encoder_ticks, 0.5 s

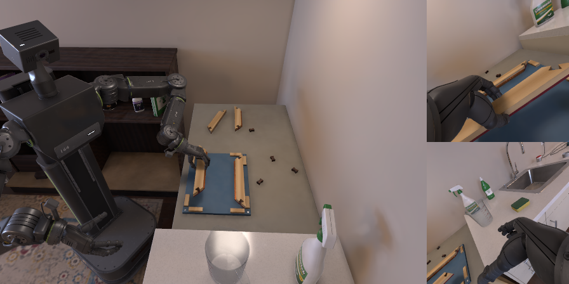R joints 31 50 -15 117 67 -63 84, 544 -183 234, 16 88 -44, 92 -29 -25, 81, tips 13 -10 103, 18 89 104, 3 90 105, -11 90 102, -24 88 86. L joints 72 62 -93 124 21 -81 110, 517 261 70, 28 -3 -96, -81 -54 -22, 33, tips 12 -17 104, 19 -61 105, 6 -64 105, -9 -36 47, -18 -35 43. Torso joints 704. Base. Camera 988 -322 881, -42 62 -66, 83 56 -1
2403,2615,1878,3375,2816,1333,3003,81,13,-10,103,18,89,104,3,90,105,-11,90,102,-24,88,86,2867,2752,985,3457,2282,1128,3299,33,12,-17,104,19,-61,105,6,-64,105,-9,-36,47,-18,-35,43,704,0,0,2048

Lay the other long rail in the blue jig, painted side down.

2402,2615,1879,3375,2816,1334,3002,81,13,-10,103,18,89,104,3,90,105,-11,90,102,-24,88,86,2916,2719,873,3465,2255,1130,3373,18,14,-36,100,19,-54,103,5,-53,102,-9,-35,47,-18,-34,44,705,0,0,2048
